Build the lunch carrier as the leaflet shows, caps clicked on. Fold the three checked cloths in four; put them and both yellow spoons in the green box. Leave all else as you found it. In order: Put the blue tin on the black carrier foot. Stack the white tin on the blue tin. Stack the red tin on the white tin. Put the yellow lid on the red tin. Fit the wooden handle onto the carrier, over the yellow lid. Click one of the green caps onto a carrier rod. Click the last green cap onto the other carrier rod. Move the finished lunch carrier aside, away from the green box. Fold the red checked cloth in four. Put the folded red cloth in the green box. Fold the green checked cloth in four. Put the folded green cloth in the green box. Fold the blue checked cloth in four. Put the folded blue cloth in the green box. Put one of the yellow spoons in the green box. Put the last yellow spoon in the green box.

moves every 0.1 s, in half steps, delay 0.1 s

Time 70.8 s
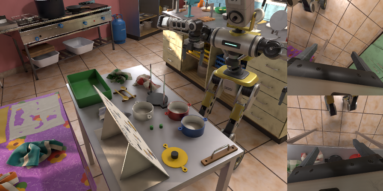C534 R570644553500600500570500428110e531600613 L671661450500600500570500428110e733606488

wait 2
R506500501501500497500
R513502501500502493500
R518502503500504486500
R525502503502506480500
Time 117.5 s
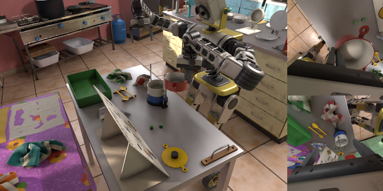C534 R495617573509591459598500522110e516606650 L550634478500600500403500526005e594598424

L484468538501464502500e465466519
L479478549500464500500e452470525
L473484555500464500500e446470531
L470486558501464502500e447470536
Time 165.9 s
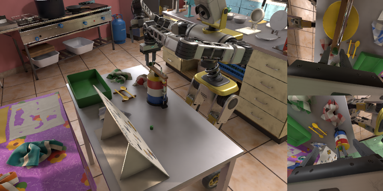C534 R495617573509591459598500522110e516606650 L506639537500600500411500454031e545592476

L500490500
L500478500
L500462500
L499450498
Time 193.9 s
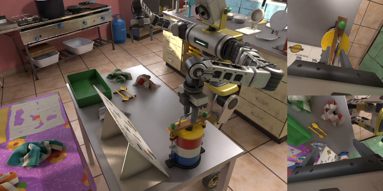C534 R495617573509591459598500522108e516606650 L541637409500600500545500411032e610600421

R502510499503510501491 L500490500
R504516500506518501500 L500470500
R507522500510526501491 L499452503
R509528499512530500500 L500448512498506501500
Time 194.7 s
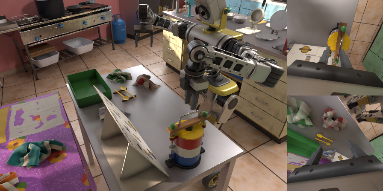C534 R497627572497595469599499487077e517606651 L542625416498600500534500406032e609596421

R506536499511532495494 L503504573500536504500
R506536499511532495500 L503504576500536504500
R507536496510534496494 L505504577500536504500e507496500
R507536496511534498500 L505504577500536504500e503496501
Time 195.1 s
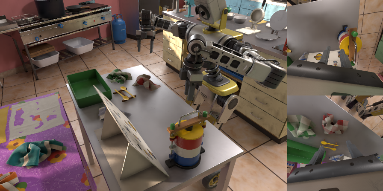C534 R499635572493597478593498463065e515608650 L542625432495600500508500400032e611597421

R508536497511532498495 L504506575500536504500e498496501
R508534497510530496500 L500508568500536504500
R507530500508528495496 L499510562500536504500
R507528500507524496500 L495514553503536505500
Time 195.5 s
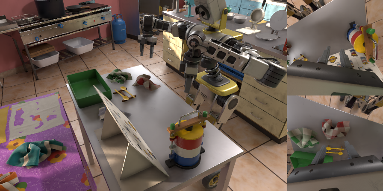C534 R500642571491599487581500442056e512609647 L543627448491600501480499402032e611596421

R507526500505522497497 L491518543506534506500
R507522500504520495500 L490522537506534506500
R509520499504518495497 L491522534504536507503
R507520500504516495500 L491522534504536507500
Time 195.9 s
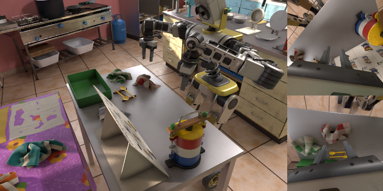C534 R502648571493599493570499429050e510611645 L542631457488599507455501411032e609598421

R507522500504516495497 L492522533505536504500
R507522500504518495500 L491524534505534504500
R507520500502518496497 L491524534504534507500
R507520500502518496500 L492522533504536507500
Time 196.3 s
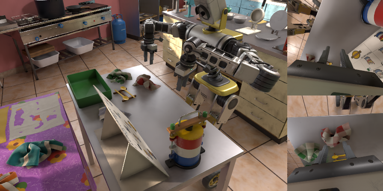C534 R503652571496600496560499420044e509612644 L540636465487598514433502426035e607601421

R507520500504518495497 L492522533504536507500
R507520500504516495500 L491522531505534504500
R506518501502514496500 L492520529505530504500e487506501
R506514501502512499500 L495514522503522505500
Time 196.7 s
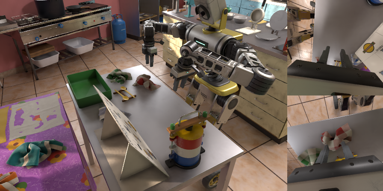C534 R505657571499600499550500413041e508614643 L538641472488597520416501446035e603604421

R503510501502508499500 L499508513502514503500
L499504506
R500500500 L498500501500502500500
hold
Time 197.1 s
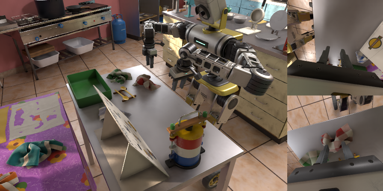C534 R505659571500600500545500411041e508614642 L538643475488597523411500454035e602604421

hold
R501504497500496500500 L500500500
R504508495500490500497
R509514492500480500500
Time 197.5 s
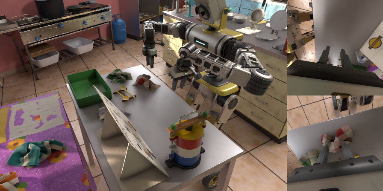C534 R506659571500600500547500412041e508615642 L538643475488597523411499455035e602604421

R513518490500472500500
R514522489500466500500
R515524486500464500500
R517526485500464500500e490506487
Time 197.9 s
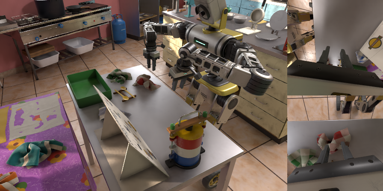C534 R509663569500600500566500425038e507616641 L538643475488597523411499454035e602604421

R515526486500466500497
R515524486500466500500
R515524486500464500500
R515524486500464500500
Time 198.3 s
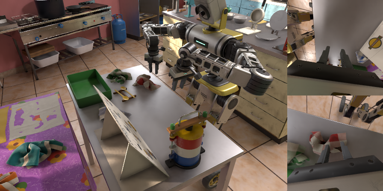C534 R512669565500600500583500445035e505619637 L538643475488597523411500454035e602604421

R516524488500464500500
R516524488500464500500
R515524486499464498497
R515524486500466500500
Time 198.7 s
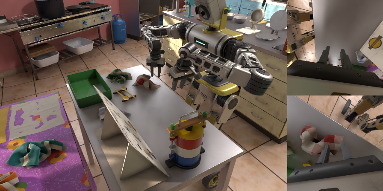C534 R515674562500600500595500470035e503622634 L538643475488597523411499454035e602604421

R513526487500466500500
R513528490500470500500
R507528493500474500500
R504530495500480500500
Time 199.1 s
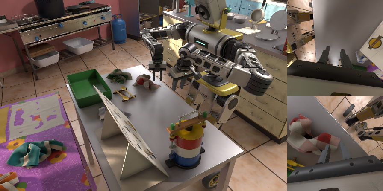C534 R518680560500600500600500493032e502626630 L538643475488597523411499454035e602604421

R502532499500484500500
R500530500500486500500
R500528500500486500500
R500522500500490500500
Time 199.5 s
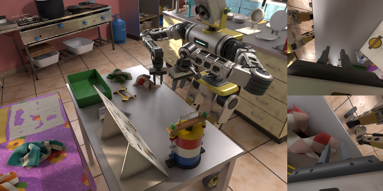C534 R518687559500600500600500506032e502628629 L538643475488597523411499454035e602604421

R500514500500494500500
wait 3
R500500500
R500502500
hold
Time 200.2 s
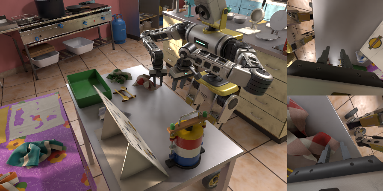C534 R518689559500600500599500510032e502630629 L538643475488597523411499454035e602604421

R500504500
R500506500
R500508500
R500506500
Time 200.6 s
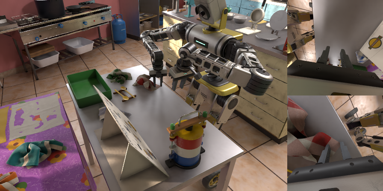C534 R518690559500600500599500510032e502630629 L538643475488597523411500454035e602604421

R500506500
R500500500
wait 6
R500502500
R500504500
hold
R501504502500500500492
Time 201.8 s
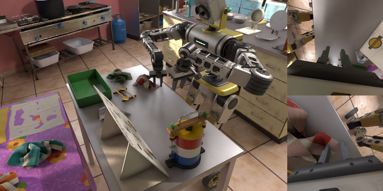C534 R518691559500600500599500510032e503630629 L538643475488597523411499454035e602604421

hold
hold
R500506500
R500506500500500500496
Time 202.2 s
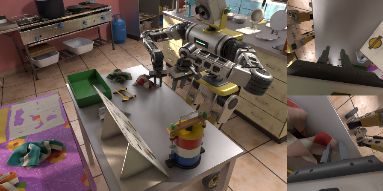C534 R518691559500600500599500510024e503630629 L538643475488597523411499454035e602604421

hold
hold
R499504503
R499504503502500499494
hold
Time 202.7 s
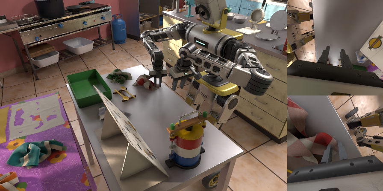C534 R518691559500600500599500510014e503630630 L538643475488597523411499454035e602604421

R500506500
hold
R501504502499500498496
hold
R501504502500500500500
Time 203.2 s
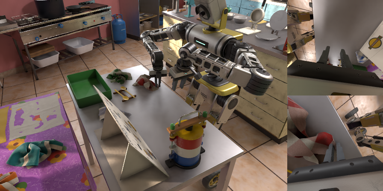C534 R518691559500600500599500510010e503630630 L538643475488597523411499454035e602604421

hold
R501504502500500500496
hold
R500506500502500499505
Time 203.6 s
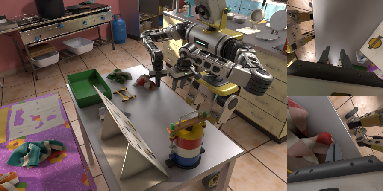C534 R518691559500600500599500510003e503630630 L538643475488597523411499454035e602604421

hold
R500506500500500500495
R500504500
hold
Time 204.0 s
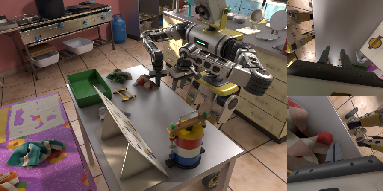C534 R518691559500600500599500511002e503630629 L538643475488597523411499454035e602604421

hold
R501506502
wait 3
R498496501
R498484501
R496466500
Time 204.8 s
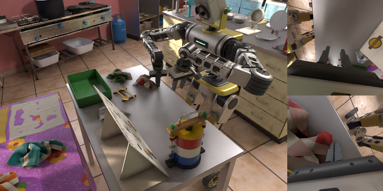C534 R518690559500600500599500511002e503630630 L538643475488597523411500454035e602604421

R496450500
R494440501
R493436500
R493436497
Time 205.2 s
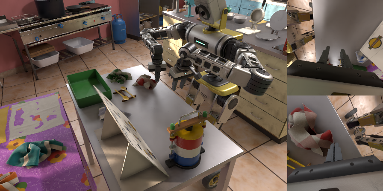C534 R517679560500600500599500511002e502626630 L538643475488597523411499454035e602604421

R494434494
R494430487499500498500
R493426478496500498500
R494422471492500498500
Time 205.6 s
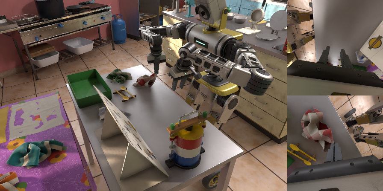C534 R516663558501600499599499511002e499621628 L538643475488597523411499454035e602604421

R494420464490500499500
R495418461490502499500e481462462
R496418460490500499500
R496420460490500499500e485454465
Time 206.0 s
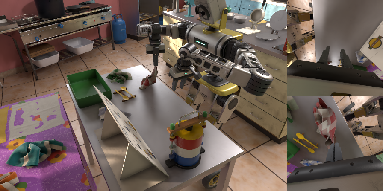C534 R514645550501600492600500510002e495614621 L538643475488597523411500454035e602604421

R496424455490500499500e489446467
R497432450489500497500
R498440447486500497500
R497444443485500498500
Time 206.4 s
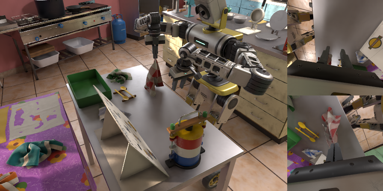C534 R513629540503599484599499510002e492603613 L538643475488597523411499454035e602604421

R498448440483498499500
R500450439483498499500
R500450439483500499500
R499454442486500500500
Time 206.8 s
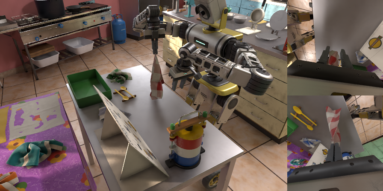C534 R513618527504596472599499511002e490599604 L538643475488597523411500454035e602604421

R498458447487500499500
R499468461490500499500
R499478475493498500500
R500490488
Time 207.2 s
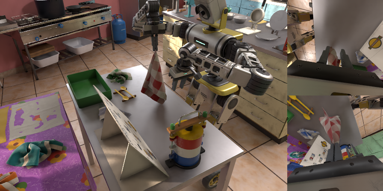C534 R513610517505593465599499512002e490595595 L538643474488597523411499454035e602604421

hold
R500500500498502501500
hold
R500500500500500500500
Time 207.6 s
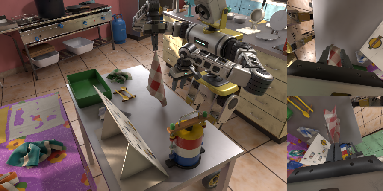C534 R513609516505593463599500512002e490595594 L538643475488597523411499455035e602604421

hold
hold
hold
hold
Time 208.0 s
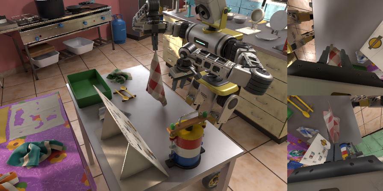C534 R513609516505593463599500512002e490595594 L538643475488597523411500454035e602604421

hold
hold
hold
hold
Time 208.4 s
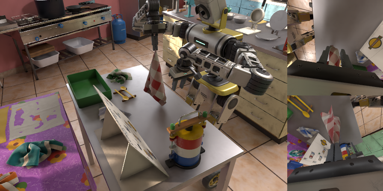C534 R513609516505593463599499512002e490595594 L538643475488597523411500454035e602604421

hold
hold
hold
hold
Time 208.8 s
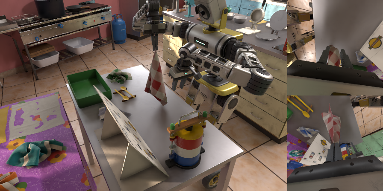C534 R513609516505593463599499512002e490595594 L538643475488597523411500454035e602604421

hold
hold
hold
hold
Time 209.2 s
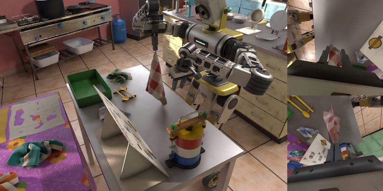C534 R513609516505593463599499512002e490595594 L538643475488597523411500454035e602604421

hold
hold
hold
hold
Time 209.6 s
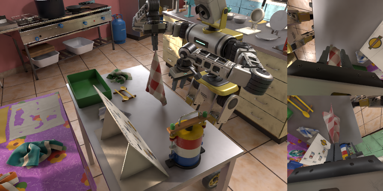C534 R513609516505593463599500512002e490595594 L538643475488597523411500454035e602604421

hold
hold
hold
hold
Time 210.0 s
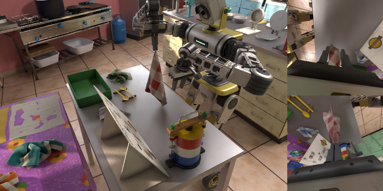C534 R513609516505593463599500512002e490595594 L538643475488597523411499454035e602604421

hold
hold
hold
hold
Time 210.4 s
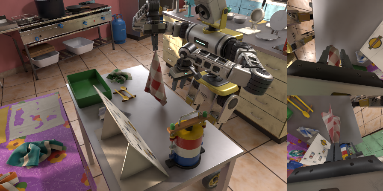C534 R513609516505593463599499512002e490595594 L538643475488597523411499454035e602604421

hold
hold
hold
R498498501502504499500 L499500503501500502500
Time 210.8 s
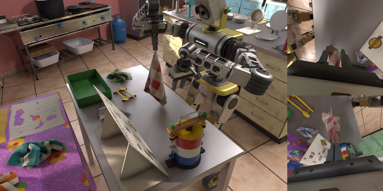C534 R513609516505593463599499512002e490595594 L538643475488597523411499454035e602604421

R497496502504510500500 L499500503504500502503
R497492502506518499500 L499502506506498501500
R495490503509526499500 L498502508507498503500
R494488506511532498500e507470493 L497502511508498505500
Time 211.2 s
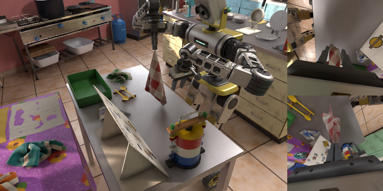C534 R512608516502594466600498502002e491593594 L537643476486596525411500454038e603605421

R494488506511534498500e511460498 L496502509510498505503
R493488504511532498500e514452500 L496502509510500505500
R493486504512532497500e516452499 L497502511510500505500
R494486506512534497500e516458495 L497502511510498505500
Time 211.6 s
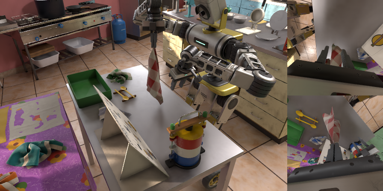C534 R510605517496597475597498477002e493585593 L537643478483593532412500453041e605606421

R494486506511534498500e516460495 L497502511510498505504
R494488506511532498500e518458496 L497502511510498505500
R494490506512532497500e520460497 L497502511510498505500
R496492505510534494500e516472495 L496504509509498506500
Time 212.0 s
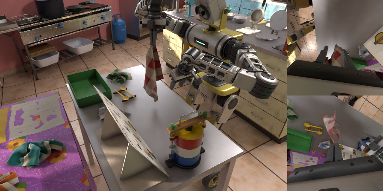C534 R509602518493599485588499453002e496576592 L536644480479590539412500452045e607608421

R499494506506534491500 L496504509508498505500
R499496506505532490500 L498504508508500505500
R499498506504532488500 L498504508508500505500
R500500504504532488500 L498504508508498505500
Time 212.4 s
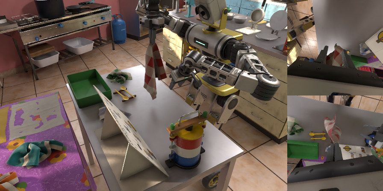C534 R509601520498600491574496433002e499572591 L536645482475586544413500451045e609610420

R500500504506532487500 L498504508508498505500
R500500504506534487500 L497504507508498505500
R502500503503534486500 L497504507508500505503
R500500504503532486500 L498502508508500505500
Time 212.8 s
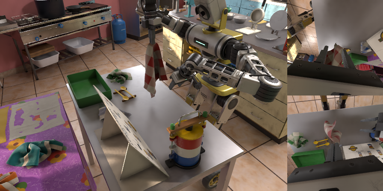C534 R509601521506600495554492416002e499572591 L535645484471582549413500450046e612611420

R500500504504532488500 L498502508508498505500
R500500504504532488500 L498504508509498506500
R500500504504532488500e501496509 L498504508509498506500
R502500503503532486500 L498504508508500505500
